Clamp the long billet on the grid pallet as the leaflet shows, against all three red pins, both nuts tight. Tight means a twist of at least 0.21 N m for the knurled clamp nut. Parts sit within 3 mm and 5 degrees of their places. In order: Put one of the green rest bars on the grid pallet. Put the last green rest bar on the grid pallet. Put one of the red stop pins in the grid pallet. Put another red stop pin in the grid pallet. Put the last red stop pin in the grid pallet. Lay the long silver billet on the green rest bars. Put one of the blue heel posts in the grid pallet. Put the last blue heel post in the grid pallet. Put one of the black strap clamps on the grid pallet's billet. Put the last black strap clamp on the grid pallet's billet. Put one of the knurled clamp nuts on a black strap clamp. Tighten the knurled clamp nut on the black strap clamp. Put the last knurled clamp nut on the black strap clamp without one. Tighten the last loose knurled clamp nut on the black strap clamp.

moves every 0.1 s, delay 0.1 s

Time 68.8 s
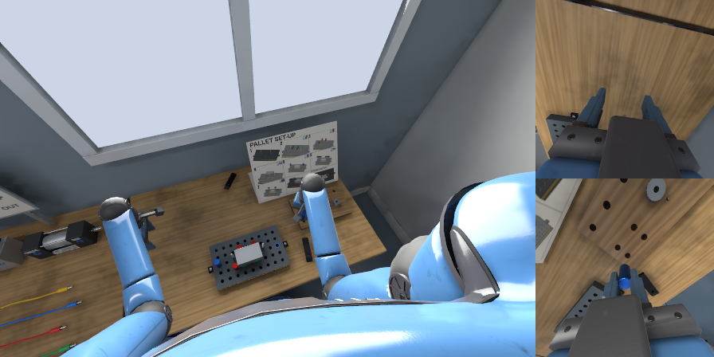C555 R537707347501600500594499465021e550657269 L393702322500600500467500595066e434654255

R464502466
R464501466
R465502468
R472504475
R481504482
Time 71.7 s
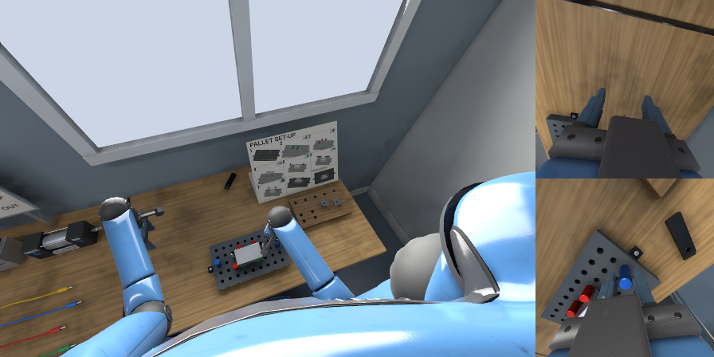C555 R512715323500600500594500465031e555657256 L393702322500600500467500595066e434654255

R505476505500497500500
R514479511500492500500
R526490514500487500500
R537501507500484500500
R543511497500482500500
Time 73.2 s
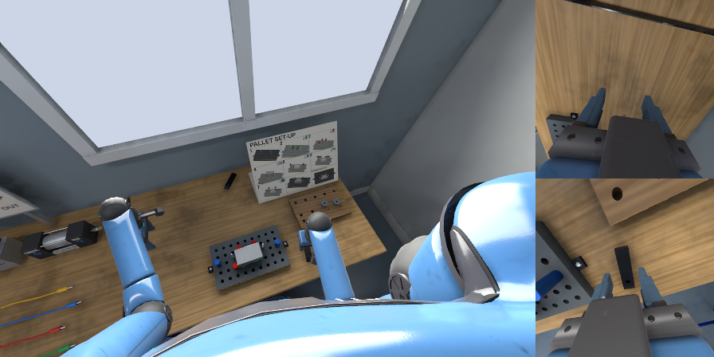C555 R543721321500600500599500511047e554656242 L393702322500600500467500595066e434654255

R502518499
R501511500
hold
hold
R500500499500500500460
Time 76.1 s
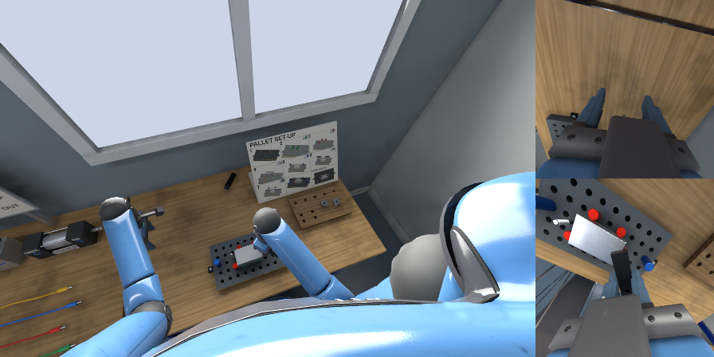C555 R496699313501600501539499592025e552658261 L393702322500600500467500595066e434654255

R448499492499467501500
R449498492499467501500
R451498492500468501500
R460500493500474500500
R472502495500482500500
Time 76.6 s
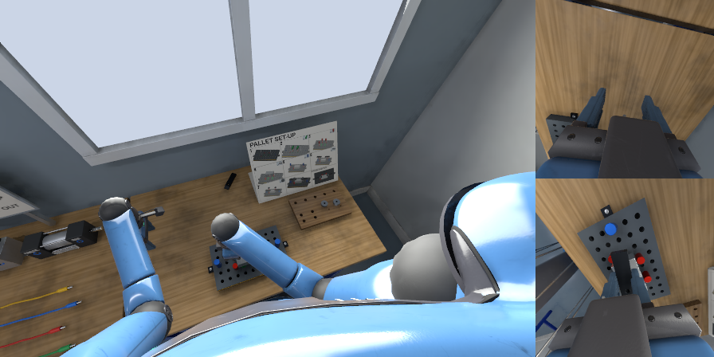C555 R470699308500600500480500598025e536656270 L393702322500600500467500595066e434654255

R485501498500490501500
hold
R500499500
hold
R500500499
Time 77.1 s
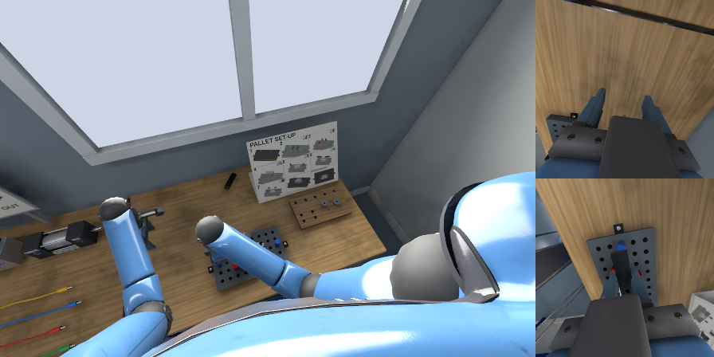C555 R464699307500600500468500595025e534656271 L393702322500600500467500595066e434654255

R500505499
R500510499
R500511499
R500510500
R500512500
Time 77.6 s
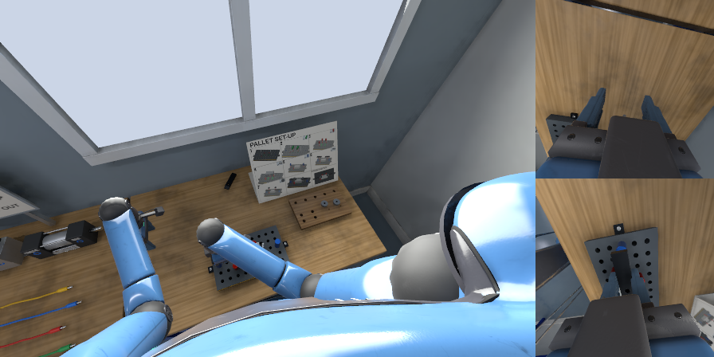C555 R464704307500600500468500595025e535656270 L393702322500600500467500595066e434654255

R500514500
R500512500
R500508500
R500504499
R501501499
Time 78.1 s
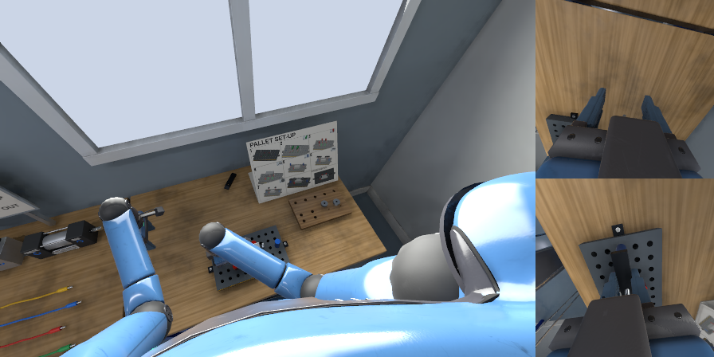C555 R464710307500600500468500595025e535656270 L393702322500600500467500595066e434654255

hold
hold
R501502500499500500515
R501502500499500500509
hold
hold
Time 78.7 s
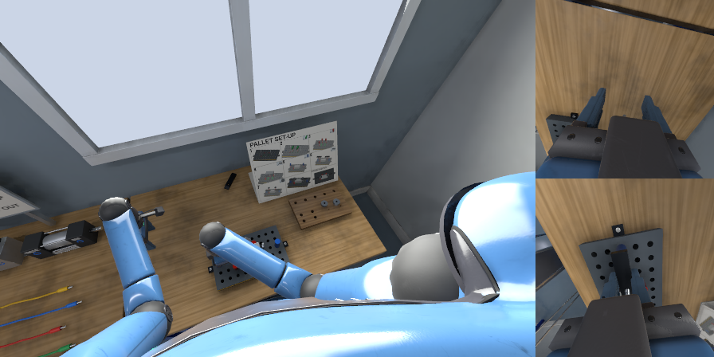C555 R464710307500600500468500595037e535656271 L393702323500600500467500595066e434654255

R500499500
hold
hold
R500500499501500500504
hold
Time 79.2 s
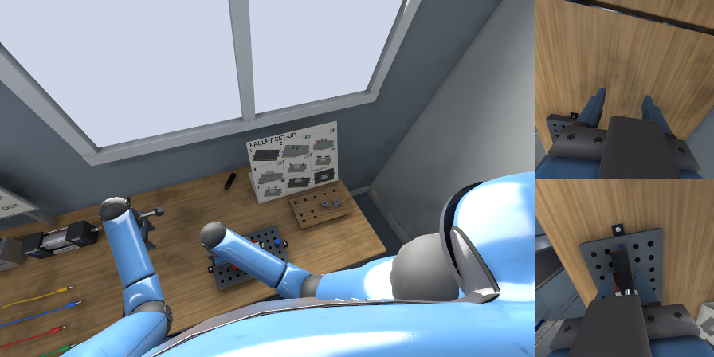C555 R464710307500600500468500595034e535656270 L393702322500600500467500595066e434654255

hold
hold
hold
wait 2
R503487500
R507476501
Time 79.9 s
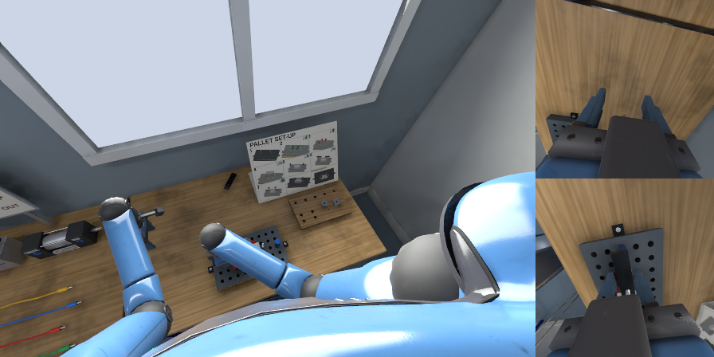C555 R464708307500600500468499595034e535656270 L393702322500600500467500595066e434654255

R518476503
R530482505
R540490508
R546497509
R549500508
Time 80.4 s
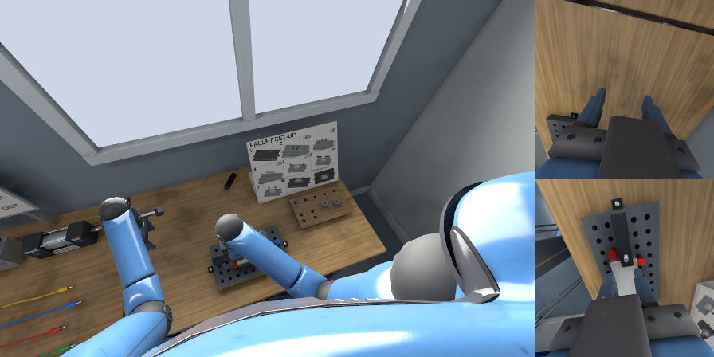C555 R479700310499600500468499595034e543657267 L393702322500600500467500595066e434654255

R549500508
R549501509
R548501509
R548504509
R548508509
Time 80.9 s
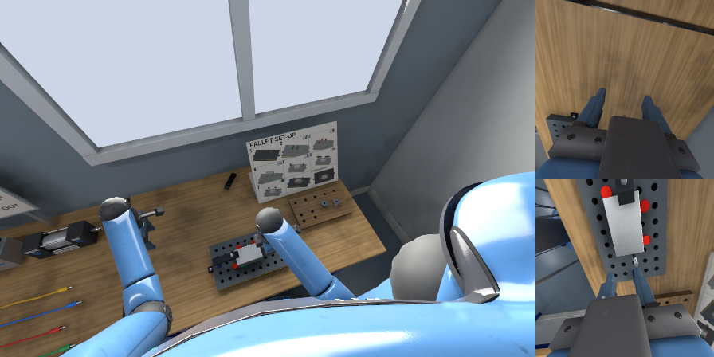C555 R508701315499600500468500595034e558657254 L393702322500600500467500595066e434654255

R548510509
R548510509
R547511508
R544511508
R536508507
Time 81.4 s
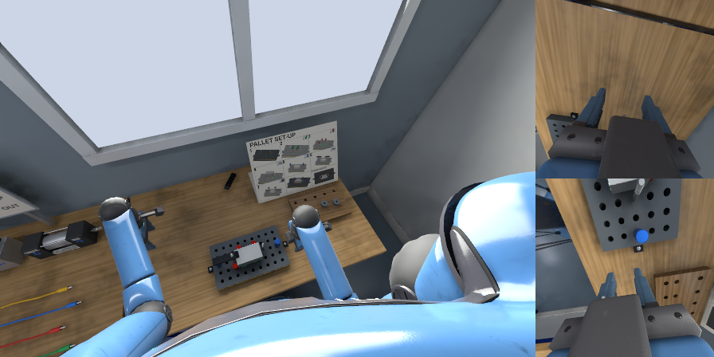C555 R534706320499600500468500595034e557656243 L393702322500600500467500595066e434654255

R525506505
R513504503500500499500
R504501501
hold
hold
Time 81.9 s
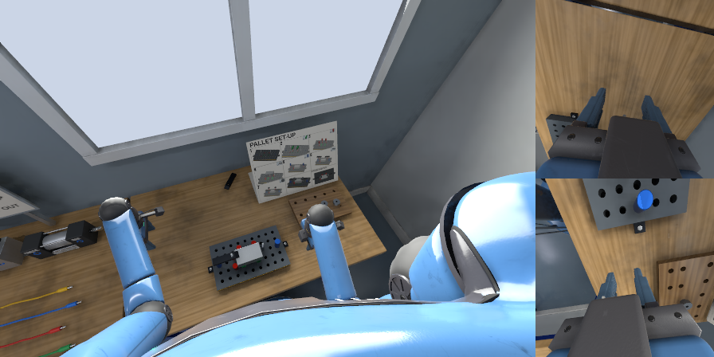C555 R541708321500600500468500595034e555656242 L393702322500600500467500595066e434654255

B500500499
B502503490
B505509473
B508514456
B510517446
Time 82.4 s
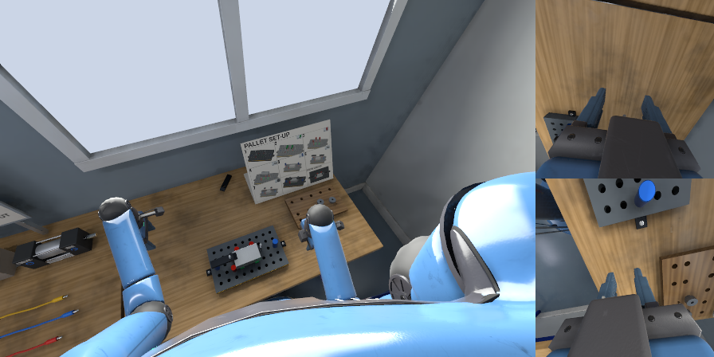C555 R540708321500600500468500595034e554656243 L393701323500600500467500595066e433654255

B511517442
B510516446
B507513457
B504508473
hold
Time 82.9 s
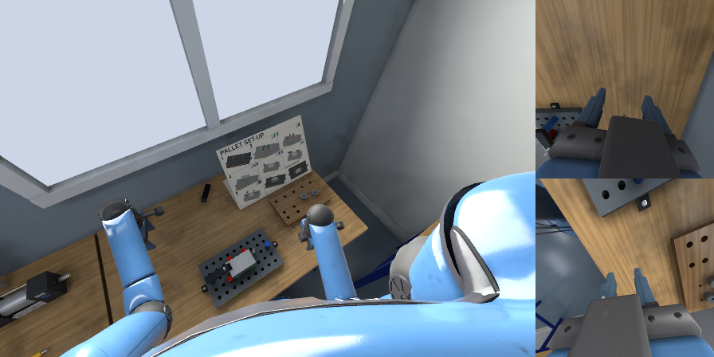C555 R541708321500600500468500595034e555656242 L394702322500600499467501595066e435654254

hold
hold
hold
hold
L504503510503495499500
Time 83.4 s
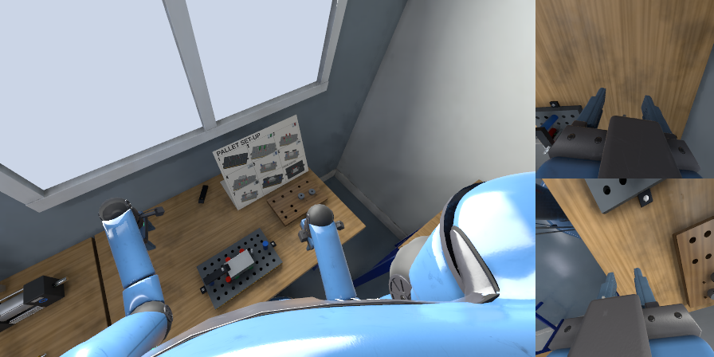C555 R540708321500600500468500595034e554656243 L393701323500600500467500595066e434654255

L509506520506490499481
L513507527508487499500
L515508531509485498500
L516509533510484497500
L515509534510483497500
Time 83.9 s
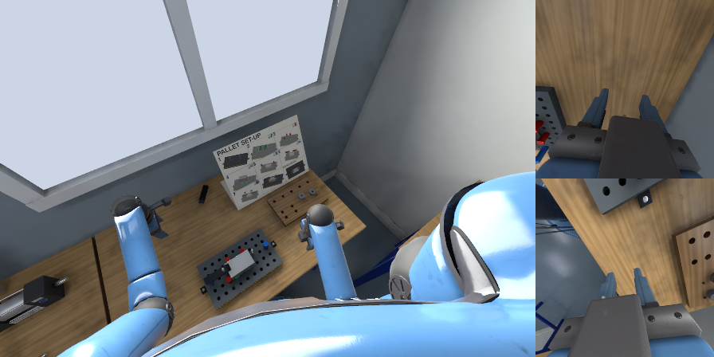C555 R540708321500600500468500595034e554656243 L400706337502599514445489583047e435653258

L515509534510483496500
L515508533511484495500
L516508533511484495500
L516508533510485494500
L515508533510485493500
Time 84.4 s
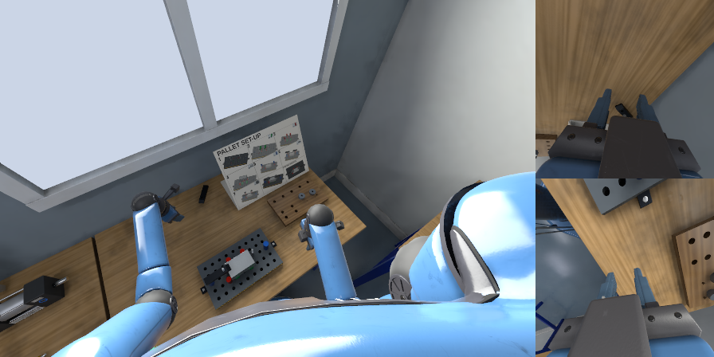C555 R541708321500600500468500595034e555656242 L408711354503595531423482561047e436652261

L515508533510485493500
L515508533510485493500
L515508533510485492500
L515508533510485491500
L515507533510486491500
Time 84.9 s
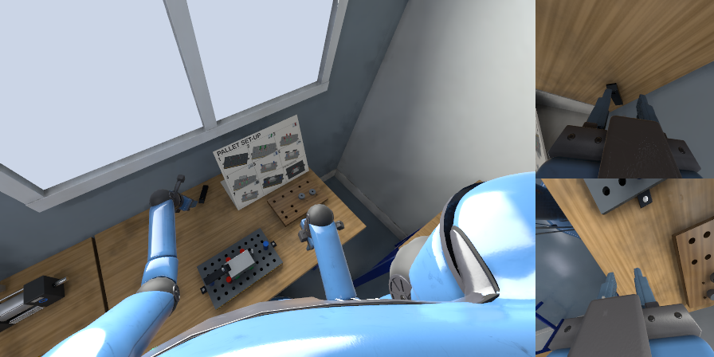C555 R541708321500600500468500595034e555656242 L417716374505586550406487531047e437649269

L516508533510486490500
L515508531509487490500
L511505525507490492500
L508503518505493494500
L504501509503496497500
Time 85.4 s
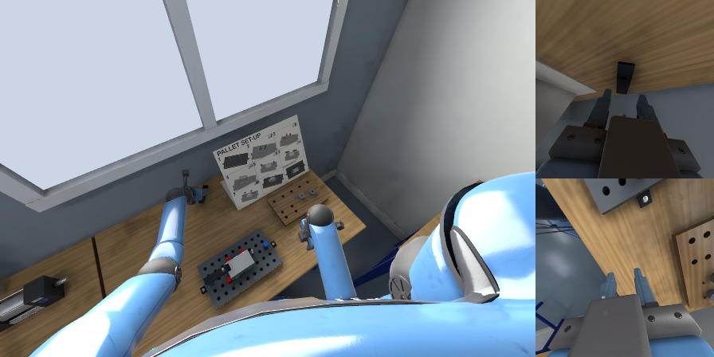C555 R541708321500600500468500595034e555656242 L424720389506577563400500509047e437644279

hold
L500499500
hold
L500502500
L501511501500499500500
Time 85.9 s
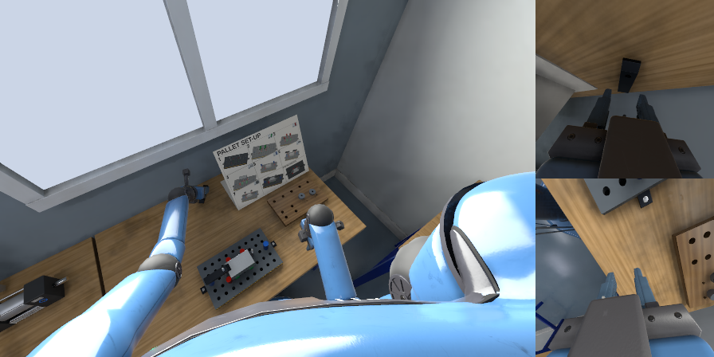C555 R541708321500600500468500595034e555656243 L424720390505577564400500508047e437643280

L502519501
L501516500
L500509499
L499504499
hold
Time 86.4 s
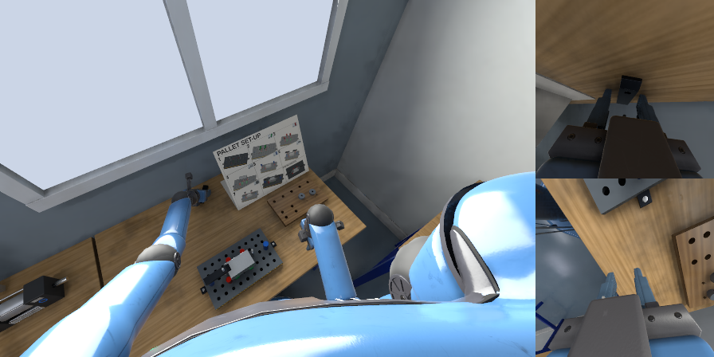C555 R541708321500600500468500595034e555656242 L425727390505577564400500507047e436640285

hold
L500501500500499500460
L500501500500500500460
L500501500500500500460
hold
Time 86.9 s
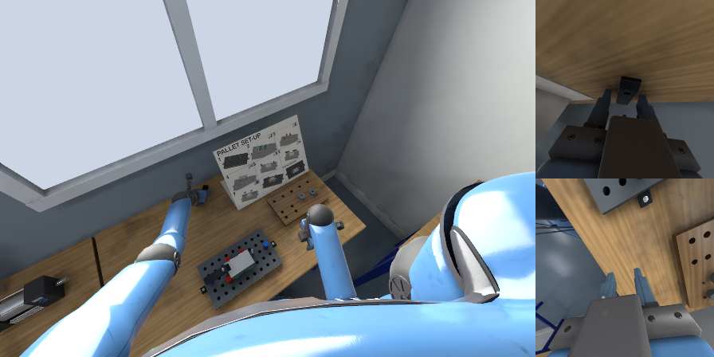C555 R540708321500600500468500595034e555656243 L424727390505576564400500507046e436640286

L501501500500500500460
hold
hold
hold
L506492495499502500500
L513484489499505500500
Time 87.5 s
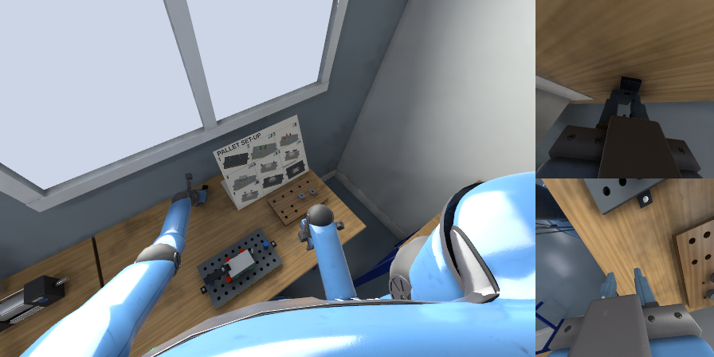C555 R541708321500600500468500595034e555656243 L425727389505577564400500507025e436640285

L522481479499508501500
L530483468498511501500
L535484463497513501500
L537485463498514501500
L537486464498514500500
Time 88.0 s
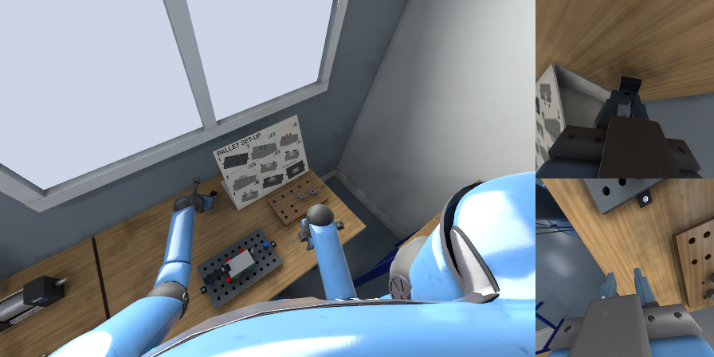C555 R541708321500600500468500595034e555656243 L439717374515580559403499526025e442652265

L536486464498514499500
L537486464499514499500
L537486463499514500500
L537485463500515499500
L537485463500515499500
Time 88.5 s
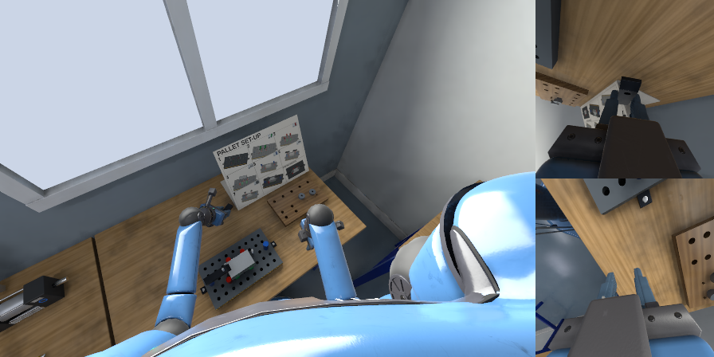C555 R541708321500600500468500595034e555656242 L459710354529581551413500550025e447657246

L537485463500514499500
L537485463501514498500
L537485463501514497500
L537485463502514497500
L537486463502514498500
